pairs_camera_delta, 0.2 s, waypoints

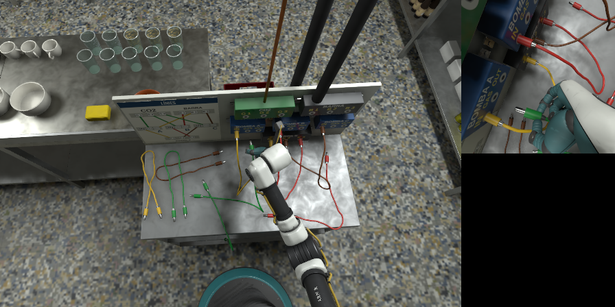R 71 -4 1041, -71 -11 70, 68 17 72, 2, tips 17 34 106, 18 58 107, 6 45 63, -10 44 56, -22 42 51. Base. Camera 2003, -1 -36 -93

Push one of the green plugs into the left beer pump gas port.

position x=-14 y=-20 z=+25 rotation rx=-1.0 ry=+3.1 rz=+2.5 grip=-2 thumb thumb_x=+3 thumb_y=+21 thumb_z=-13 index index_x=+5 index_y=-20 index_z=-14 middle middle_x=+0 middle_y=+1 middle_z=+0 ring ring_x=+0 ring_y=+0 ring_z=+0 little little_x=+0 little_y=+0 little_z=+0 | base forward=+0 left=+0 turn_left=+0.0
